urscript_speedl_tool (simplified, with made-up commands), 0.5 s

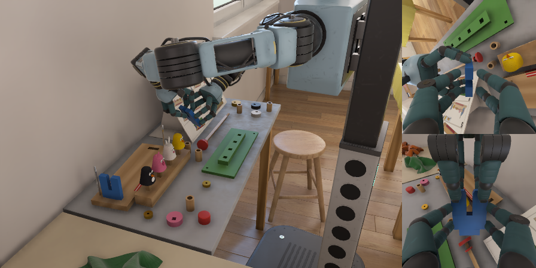R -41 488 1052, -64 57 -52, -63 1 78, 52, tips 19 -33 130, 19 35 131, -19 35 131, -19 -34 131. L -69 451 1031, 45 82 35, -63 57 -52, 26, tips 19 21 131, 19 -21 131, -19 -21 131, -19 21 131. Base. Camera 631, -1 47 88, 100 3 0

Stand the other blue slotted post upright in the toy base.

right: speedl(in_tool([0.000, 0.000, 0.000, 0.00, 0.00, 0.00]), a=5)
right: rq_move(168)
right: set_thumb([0.000, 0.000, 0.000])
right: set_index([0.000, 0.000, 0.000])
right: set_middle([0.000, 0.000, 0.000])
right: set_ring([0.000, 0.000, 0.000])
left: speedl(in_tool([-0.002, -0.001, 0.024, 0.00, 0.00, 0.00]), a=5)
left: rq_move(231)
left: set_thumb([0.000, -0.020, 0.000])
left: set_index([0.000, 0.013, 0.000])
left: set_middle([0.000, 0.016, 0.000])
left: set_ring([0.000, -0.013, 0.000])
set_base([0.000, 0.000, 0.000])
